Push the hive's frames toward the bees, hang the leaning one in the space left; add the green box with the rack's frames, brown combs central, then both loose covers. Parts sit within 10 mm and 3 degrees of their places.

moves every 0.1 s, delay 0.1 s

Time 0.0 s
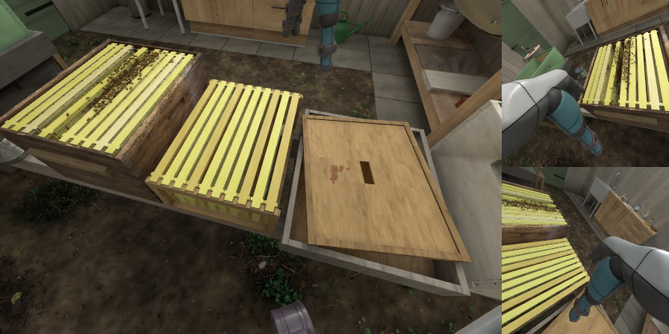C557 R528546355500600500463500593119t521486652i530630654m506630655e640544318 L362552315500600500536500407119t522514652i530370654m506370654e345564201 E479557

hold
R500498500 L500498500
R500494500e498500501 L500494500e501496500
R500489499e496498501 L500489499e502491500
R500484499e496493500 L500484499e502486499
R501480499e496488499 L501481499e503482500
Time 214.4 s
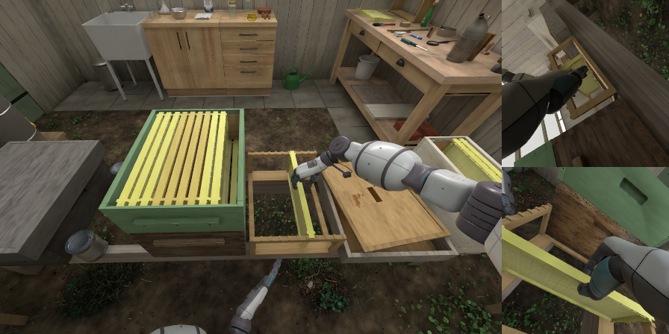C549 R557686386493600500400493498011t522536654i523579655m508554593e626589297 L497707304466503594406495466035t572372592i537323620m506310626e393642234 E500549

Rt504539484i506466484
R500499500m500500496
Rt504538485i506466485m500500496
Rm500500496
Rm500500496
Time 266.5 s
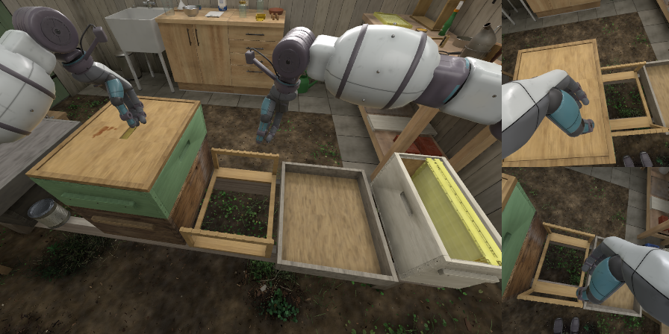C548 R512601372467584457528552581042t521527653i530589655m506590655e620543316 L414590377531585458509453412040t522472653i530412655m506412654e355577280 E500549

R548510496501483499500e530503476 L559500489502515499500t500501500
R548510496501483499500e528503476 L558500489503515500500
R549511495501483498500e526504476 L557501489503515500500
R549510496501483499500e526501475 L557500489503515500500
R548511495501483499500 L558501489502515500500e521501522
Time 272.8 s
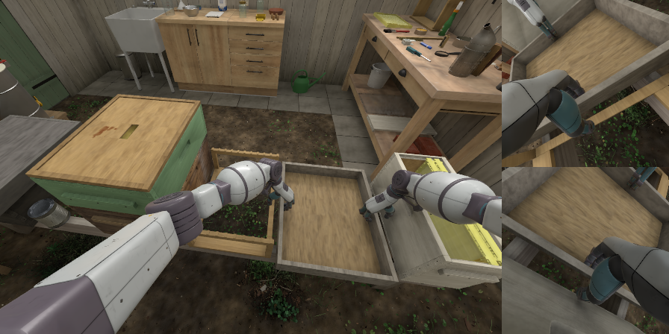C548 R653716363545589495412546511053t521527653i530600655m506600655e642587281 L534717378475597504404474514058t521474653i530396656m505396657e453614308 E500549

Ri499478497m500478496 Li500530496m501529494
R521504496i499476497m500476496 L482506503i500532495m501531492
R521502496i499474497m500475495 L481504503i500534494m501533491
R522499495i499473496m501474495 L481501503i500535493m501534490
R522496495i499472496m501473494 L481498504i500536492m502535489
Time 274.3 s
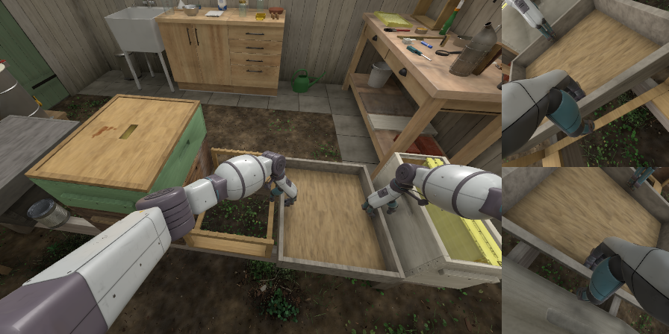C549 R651706363545589495411545511047t521527653i529594655m506595656e647580277 L535707376474597504405474515044t521473653i529409654m507409654e448611309 E500549

Ri500463488 Li501536488
R526496493i499463488m501464485 L476499506
hold
Rm500465484
hold
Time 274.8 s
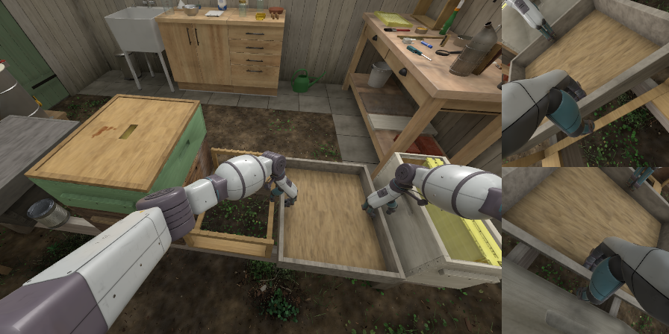C549 R650706363545589495411545511044t521527653i530590655m507592655e647580277 L535707376474597504405474515044t521473653i531409654m506410654e448611309 E500549

R527491493 L476495506i499536489
R527484493 L476487506e481492506
R527474493 L477477507
R527466493i501466489 L477469507
R526458493 L477462506i499536488
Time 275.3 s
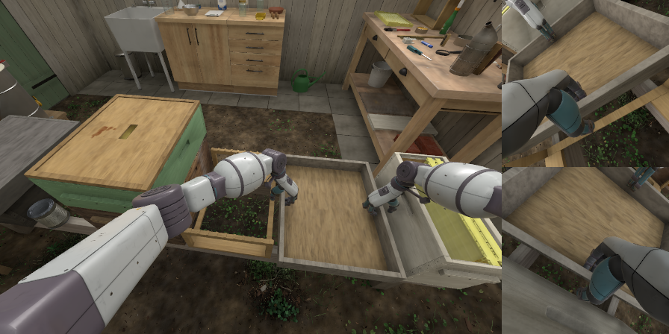C549 R650702363545589495411545510042t521527653i529589654m504590654e649577276 L535702376474597504405474515044t521473653i531409655m506410654e445610310 E500549

R525450493 L477453506
R523444493m502467486e519467483 L476446506e469479512
R520440493i499467489e518466483 L474442506e469476513
R515438494e516469483 L470440507e468475512
R509439495i499468490m502468487e514474483 L465441507i499536487e467475510
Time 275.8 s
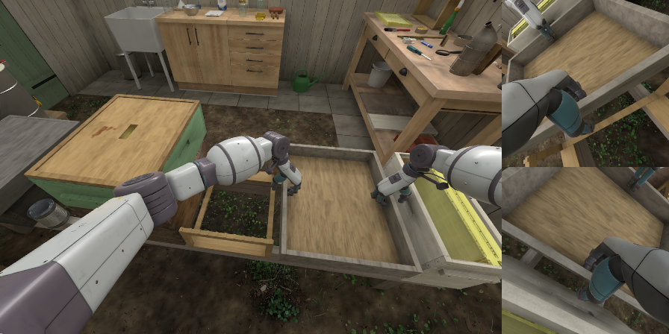C549 R649678363545589495411545510042t521527653i530588654m505589654e657564269 L535679376474597504405474515044t521473653i531409655m506410654e436602314 E500549

R503442495i500468490e511476486 L460443507e464476508
R497444495 L455445507e462476506
R491447495i500468490 L449449506e459477503
R485450497m503468487 L445450506e457476501
R481455497i500469490 L440454506m500532486e456477498
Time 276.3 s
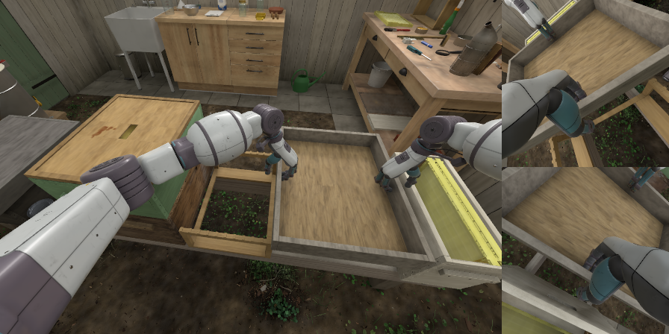C549 R639650363545589495412546510042t521527653i529588654m505589654e662553264 L524652376474597504405474515043t521473653i530410654m506411654e422592318 E500549

R477459497 L437457507500498503500e455478495
R473461497 L434461507i499535488e454479493
R471464498 L432463506e454480491
R470466498 L432464506m504531487e455480489
R469466498m498468486 L431465506e457479487
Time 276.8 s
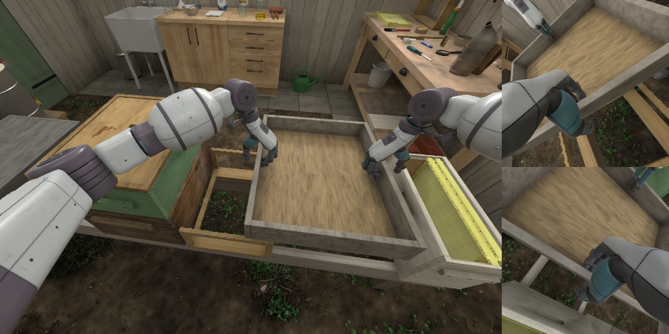C549 R617631364546589495412546511042t521527653i531588655m509590655e661549268 L502632377474597504405474515042t521473653i529411654m502411654e403583316 E500549

R469467498i499470490 L432464506e458478486
R468466498 L431464505i500534489e459478485
R468467498499501496500 L432464505e460478485
R468466499 L432464505m503530487
R468467499 L432463505
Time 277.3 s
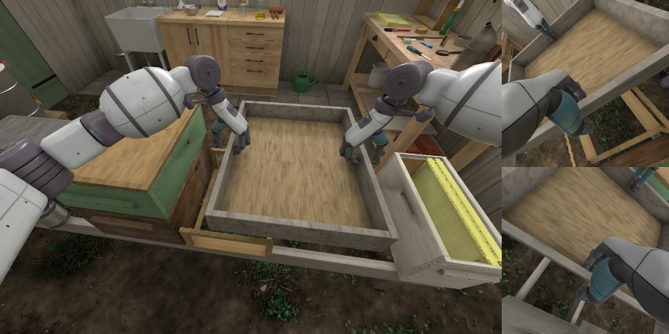C549 R592615364546589495412546510042t521527653i530589655m506590655e656545278 L477617378474596504405474515042t521473653i530411655m504411654e386575310 E500549

R468466500 L432462504
R467467499e483487524 L431464503500497503500
R466468499e481486525 L431466503
R464470499i500471491e479486526 L429467504
R463474499e477489527 L428470503m503530488
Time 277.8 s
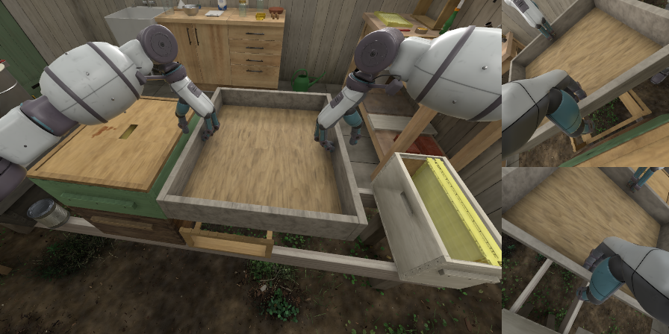C549 R567599365545589494412546510042t521527653i530588654m506590654e646542292 L452602379474596503405474515042t521473653i530411655m504411654e372567302 E500549

R462477500500501495500e474489528 L427474502
R461479500i499471491e473489527 L426476502m502529488
R460482500e470489527 L425478502
R459486499e469491526 L424482501
R458489499i500472491e466492526 L424485501
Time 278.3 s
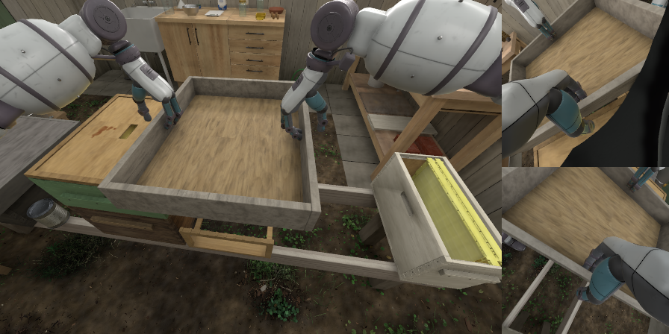C549 R539588366546589494412546509042t521527653i530588655m506590654e630537308 L425591380474596503405474515043t521473653i531410655m507411654e361560293 E500549

R458492499m501468486e464493525 L423488501501498503500
R458495499e462494524 L423491500
R457497499i499472491e460495523 L423493500
R457499499e459495521 L423495499i498534488
R458499500e459495519 L423495499
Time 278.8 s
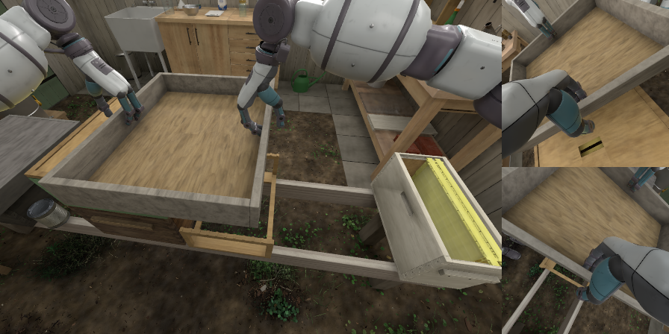C549 R509586366546589494412546509042t521527653i530589654m506590655e609535322 L395589381474597503405474514043t521473653i531410655m507411654e353556285 E500549

R458499500e458495517 L423495499
R458500499e455495516 L423495498
R457499499e454494514 L423493498m499529488
R458500499e453495512 L423494497501497504500
R458500499e452495510 L423495497i499535488
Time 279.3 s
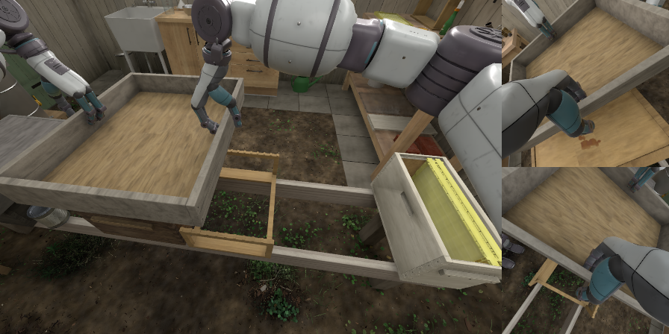C549 R480586366546589494412546509042t521527653i529589654m506590654e583534331 L365589381474597503405474515043t521473653i530410655m506411654e350553280 E500549

R458499500501501496500e452494507 L424494497
R458499500e450495505 L424494497
R459499501e449495503 L425494496m503529488
R465504500i500472491m501467485e454498501 L431499495
R472510500e462501499 L439505495
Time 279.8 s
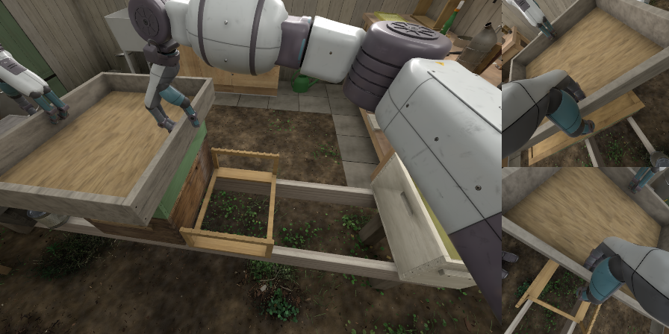C549 R450586366545589494412546509042t521527653i529589654m506590655e555534335 L335589382474597503404474514043t521473653i528410654m504410654e351548284 E500549

R486516500i500472492e475504499 L452511496
R500521500 L466516495
R511522500i501472492 L477517495m503529488
R516520501 L482515495
R518516500 L484510495
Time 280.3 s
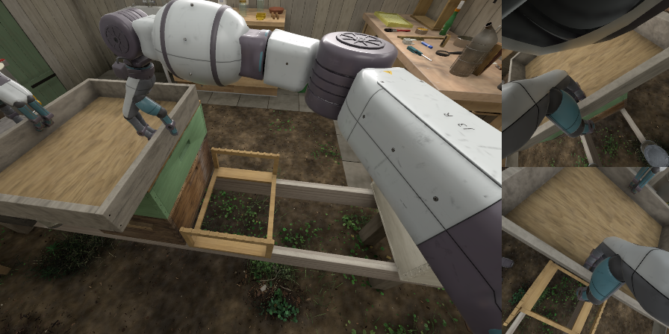C549 R435595366545589494412546509043t521527653i529589655m505590654e541538334 L321598382474597503404474514043t521473653i528410655m505410654e356547289 E500549

R518512500 L484507494
R517508500 L485504494i501535488
R516505500 L487501494
R513503501 L490499494
R509501501 L493499494
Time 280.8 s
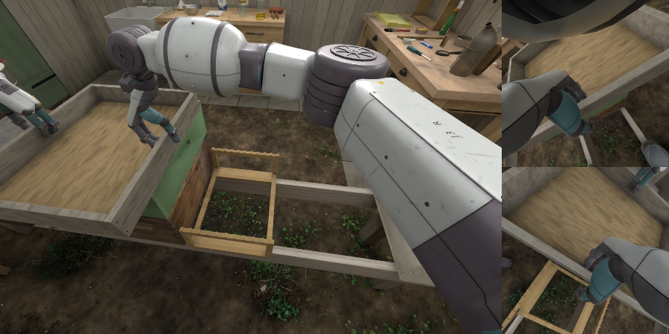C549 R434601366545589494411546509042t521527653i531589655m505590654e540542334 L321604382474596503405473514042t521473653i529411654m507411654e355550289 E500549

R505500502 L496499494
R502498502i499476492 L499497494i500528490m499522490
R499496502i499480493m501475487e489492499 L502494493i500524491m499519491
R496493501i499485495m501479490 L505491494i500520492m499514493
R498494501i499493497m501486493 L504492495i499514494m500509496
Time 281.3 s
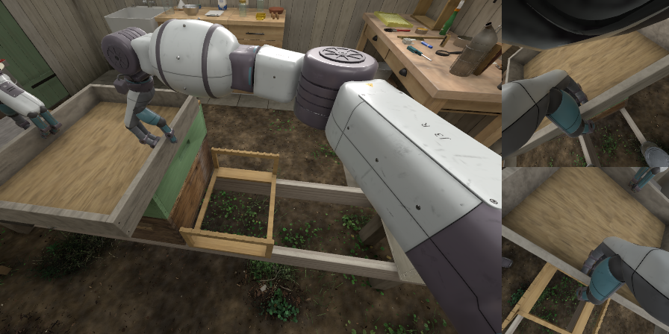C549 R431602367547588494412548509028t521527653i530574651m505575649e535541333 L324605381472596503405472513028t521473653i530425652m506424650e353552285 E500549

R501496500i499500500m501492497 Li499507497m500503498
Ri499506502m501495498 Li499500500m500499501
Ri500509503m501499500 L498498500i500496502m500496503
Ri500514504m501501500 Li500493503m500492504
Ri501514504m501504502 Li500490503m500490504
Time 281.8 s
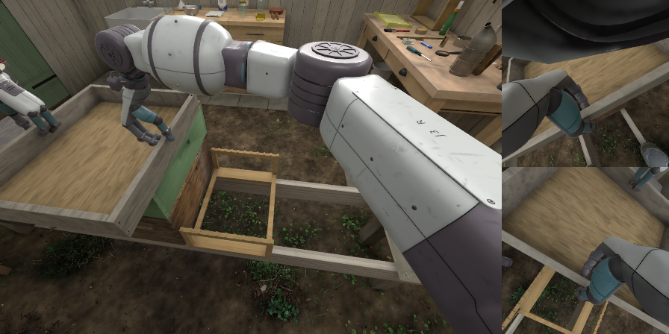C549 R430601368548587494413549510024t521527653i529574651m506569647e532540334 L325603381471596503405471512024t522473653i529430650m506429648e351553284 E500549

Ri501510502m501507503 Li500489503m500487504
Ri500505501m500511504 Li501488503m500488504
Ri500502500m499514505 Li501491502m500492502
Rm499512504
R500497500 L500497500t500499500
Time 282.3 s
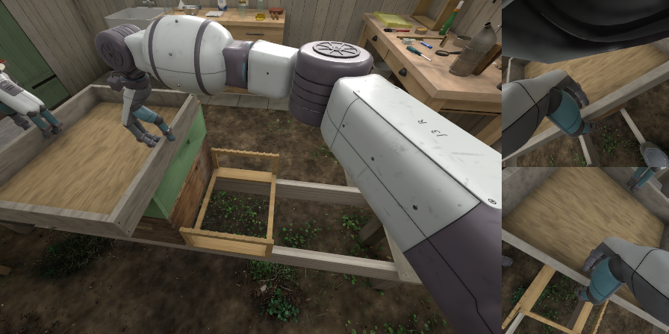C549 R430601368549587494413549510038t521527653i530588655m507582652e532540334 L324603381471596503405471512041t521474653i530413655m506412654e351553284 E500549

R499486500t500497500i500504500m500506501 L500490501t500503500i500496500m500497500
R500473500t500493500i500507500m500508500 L501480501t500506500i500493500m500493500e500489501
R503459499t500490500i500510500m500510500 L502470501t500510500i500490500m500490500e500485502
R509452497t500489500i500510500m500511500 L504464501t500511500i500489500m500489500e501484502
R523453495500500501500t500489500i500511500m500511500 L511461500t500511500i500489500m500489500
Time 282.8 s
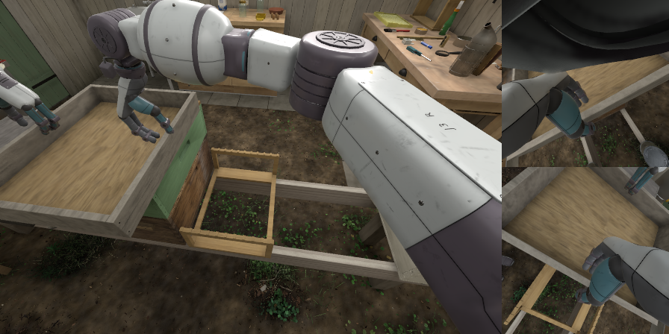C549 R431591368549587494413549510055t521521653i530596655m506596654e533535334 L325596381471596503405471512054t521479653i530405655m506404654e351549284 E500549

R538460495500500503500t500489500i500511500m500511500 L519461499t500511500i500489500m500490500
R552473494500499508500t500489500i500511500m500511500e565495505 L528467495500500498500t500511500i500489500m500490500
R558483493500499512500t500489500i500510500m500511500e580505501 L535472493500500495500t500511500i500489500m500489500
R562492492500499514500t500489500i500510500m500511500e588515495 L538480489499499491500t500511500i500490500m500489500
R562496491500499515500t500489500i500511500m500510500e587522489 L539487486499498488500t500511500i500490500m500489500
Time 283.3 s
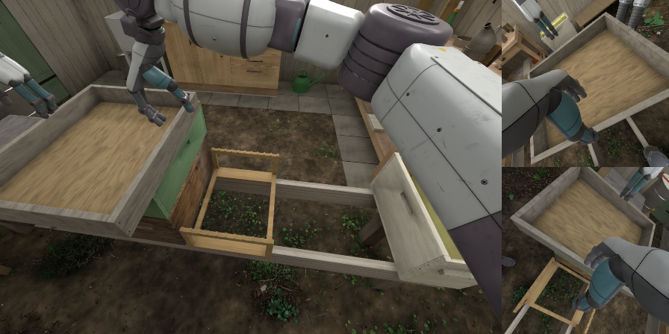C549 R449574365540592496409540510090t521503653i530613655m506614654e558530335 L335579380473596504404473512089t521497653i530386655m506387654e349545282 E500549

R561499491500499516500t500492500m500507500e587527482 L539495485499498485500t500508500i500493500
R561499491499499516500e583529476 L539498484499499484500m500496500
R562499492499499516500e579529470 L539498484499499484500
R562499492500499516500e575529464 L540498484499498484500
R562499492500499516500e571528459 L540498483499498484500
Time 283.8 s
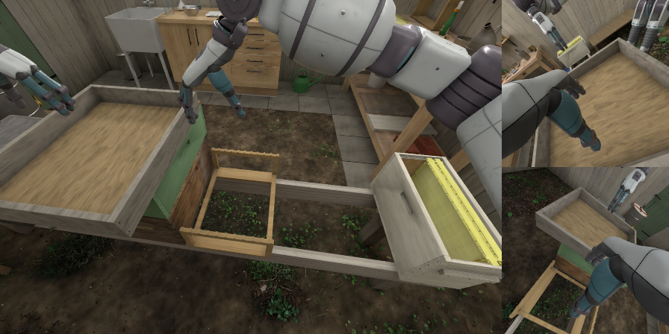C549 R479572361513599498401513508113t521492653i530625655m506624654e601542326 L357575372495600502401495510112t521508653i530376655m506376655e344550274 E500549

R562499491500498516500e567527454 L540498483499498483500
R562501491500498516500e562526450 L540499484498498483500
R561500492500499516500e557525447 L540499484498499483500
R561500493499499516500e552521445 L540499484499499484500
R561501492499499516500e547518444 L540499484499498484500
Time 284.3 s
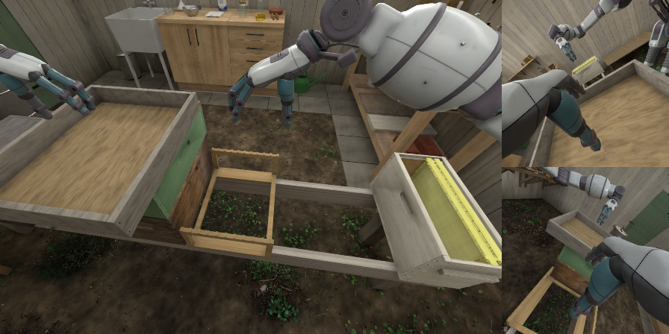C549 R510572357484599500401484505113t521492653i530624655m506624654e635556302 L378574364522598500403522507112t521508653i530376655m506376655e340555264 E500549

R561500492500498516500e542514443 L540498484499498484500
R561501492500498516500e537513443 L540500484499498483500
R561500493500498517500e532509445 L539499484499498483500
R562502493500499516500e527506448 L540501484499498484500
R561502493500499516500e523503451 L540500484499499484500
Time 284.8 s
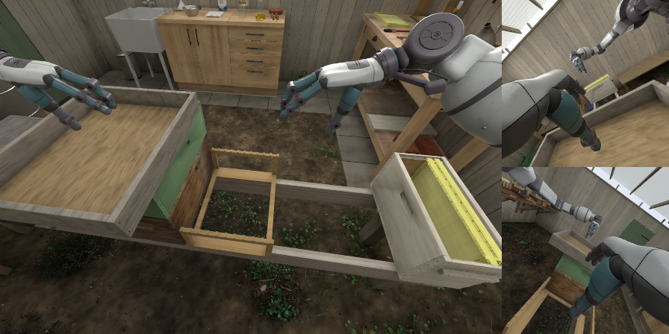C549 R539571353456590500410456502113t521492653i530624655m506624654e656563274 L400572355547588500412547503112t521508653i530376655m506376655e336559254 E500549

R560502493500498516500e519500456 L539500485499499484500
R557502493500498515500 L535501487499499486500
R551502495500499514500 L529501489499498488500
R540502496500499511500 L522500492499499491500
R528502497500499507500 L516501494499499493500
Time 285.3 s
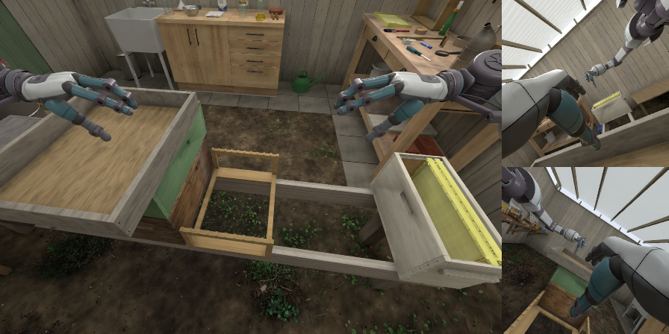C549 R568570350434575501425434500113t521492653i530624655m506624654e665562252 L419571348566575500425566501112t521508653i530376655m506376655e335561246 E500549

R514501499 L509501497500500496500
R505501500499499501500
hold
hold
hold
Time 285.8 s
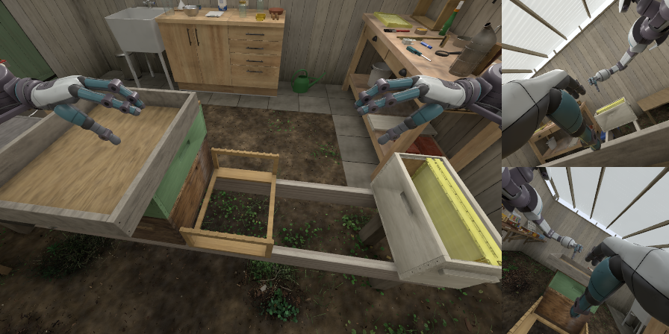C549 R575570349429570500430429499113t521492653i530624655m506624654e666563249 L424571346571571500429571500112t521508653i530376655m506376655e335562245 E500549

hold
R500501501
R500501501
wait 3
B500501500
B500503500
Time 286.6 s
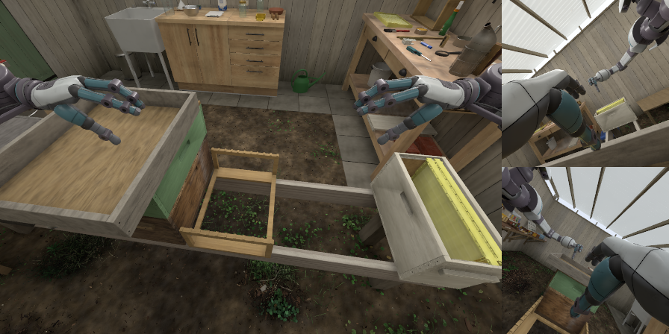C549 R575571349429570499430429499113t521492653i530624655m506624654e666563249 L424571346571571500429571500112t521508653i530376655m506376655e335562245 E500549

B501505499
B501507499
R499500500 B502510499
B502513499
B502515498
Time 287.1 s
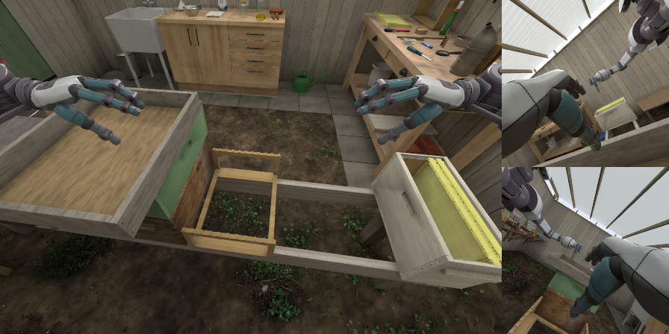C549 R575571349429570499430429499113t521492653i530624655m506624654e666563249 L424571346571571500429571500112t521508653i530376655m506376655e334562245 E500549

B502517497
B503519497
B503522497
B503524497
B503526496
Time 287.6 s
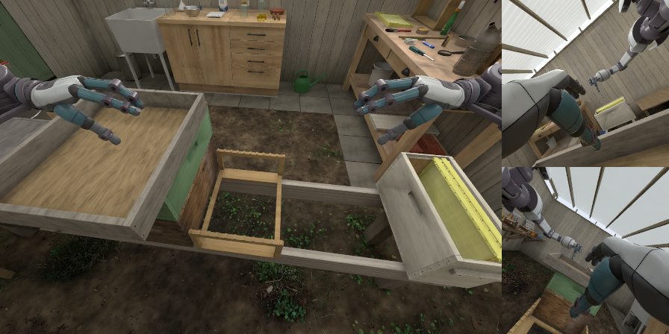C549 R575571349429570499430429499113t521492653i530624655m506624654e666563249 L424571346571571500429571500112t521508653i530376655m506376655e334562245 E500549

B504528496
B504530496
B505532496
B505533495
B505535495
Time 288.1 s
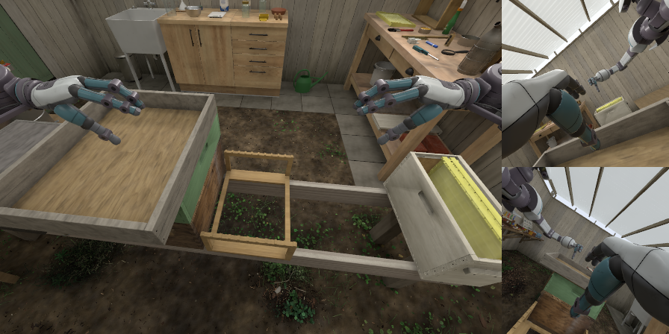C549 R575571349429570499430429499113t521492653i530624655m506624654e666563249 L424571346571571500429571500112t521508653i530376655m506376655e334562245 E500549

B505536495
B505538495
B505539495
B505540495
B506541495
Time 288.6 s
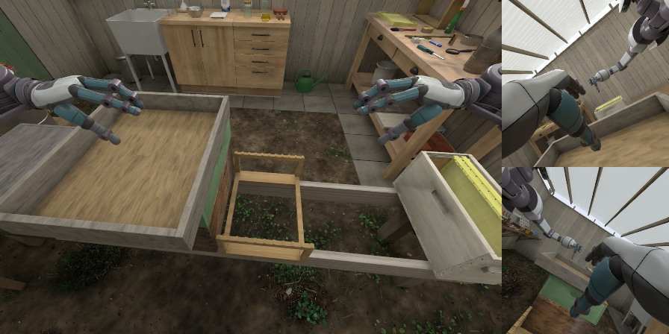C549 R575571349429570499430429499113t521492653i530624655m506624654e666563249 L424571346571571500429571500112t521508653i530376655m506376655e334562245 E500549

B506541494
B506542494
B506542494
B506543494
B506543494
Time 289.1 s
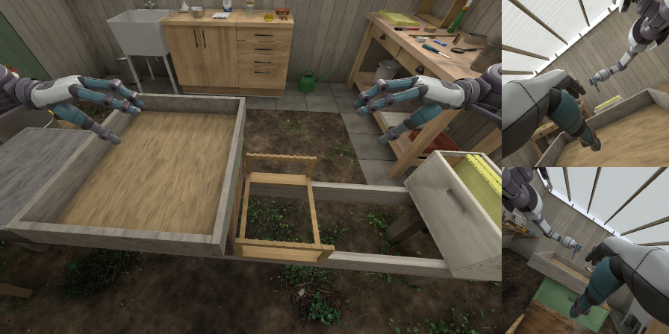C549 R575571349429570499430429499113t521492653i530624655m506624654e666563249 L424571346571571500429571500112t521508653i530376655m506376655e335562245 E500549

B506543494
B506543494
B506542494
B506542495
B506541495
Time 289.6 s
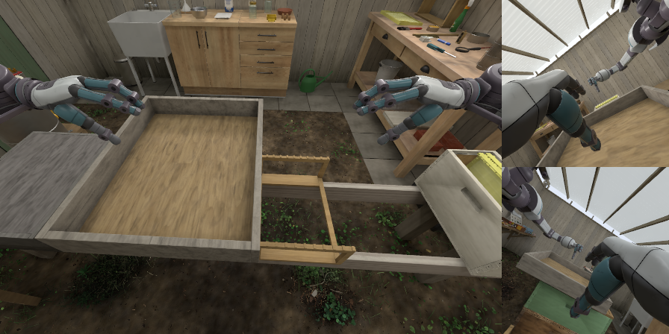C549 R575571349429570499430429499113t521492653i530624655m506624654e666563249 L424571346571571500429571500112t521508653i530376655m506376655e335562245 E500549

B506541495
B506540494
B505539494
B505537495
B505536495
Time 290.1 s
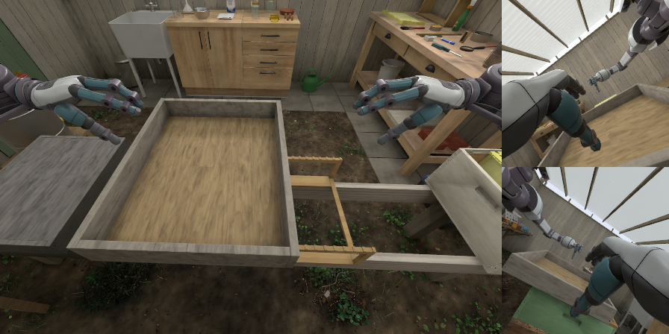C549 R575571349429570499430429499113t521492653i530624655m506624654e667563249 L424571346571571500429571500112t521508653i530376655m506376655e335562245 E500549

B505534495
B505533495
B504531496
B504530496
B504528497
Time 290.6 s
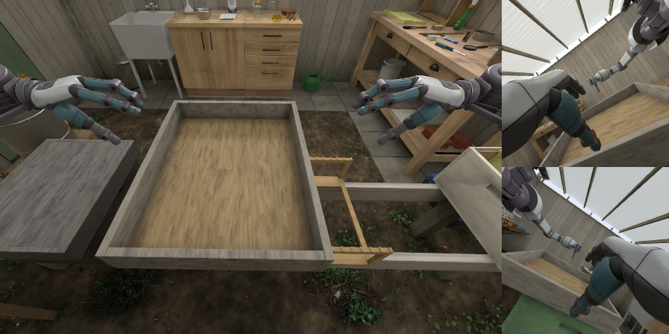C549 R575571349429570499430429499113t521492653i530624655m506624654e666563249 L424571346571571500429571500112t521508653i530376655m506376655e335562245 E500549

B504526497
B503524497
B503521497
B503519497
B502517498
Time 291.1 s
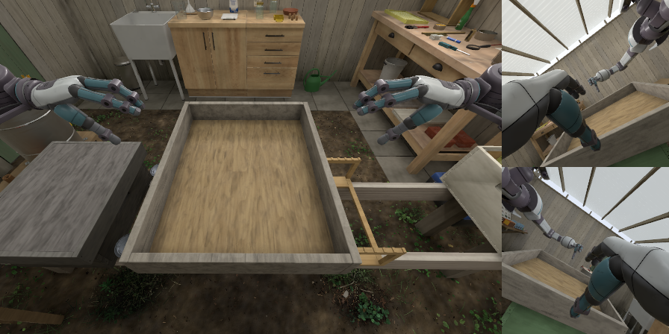C549 R575571349429570499430429499113t521492653i530624655m506624654e667563249 L424571346571571500429571500112t521508653i530376655m506376655e335562245 E500549

B502515498
B502512498
B501509498
B501507499
B501504500
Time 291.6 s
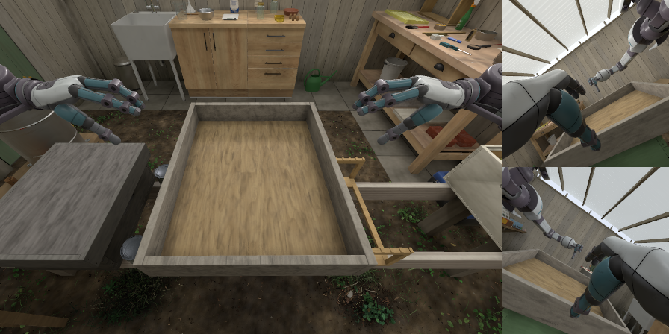C549 R575571349429570499430429499113t521492653i530624655m506624654e667563249 L424571346571571500429571500112t521508653i530376655m506376655e335562245 E500549

hold
hold
hold
hold
hold
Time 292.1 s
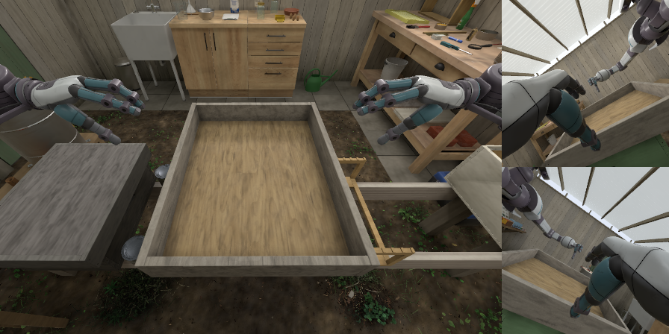C549 R575571349429570499430429499113t521492653i530624655m506624654e666563249 L424571346571571500429571500112t521508653i530376655m506376655e335562245 E500549

hold
R500508500500500504500e498510498 L501508500500500496500e502511499
R502517500500500508500e496521496 L502517500500500492500e505524497
R503528500500500513500e493532494 L503528500500500487500e510540496
R502532500500500517500e488544494 L504532501500500483500e516552495
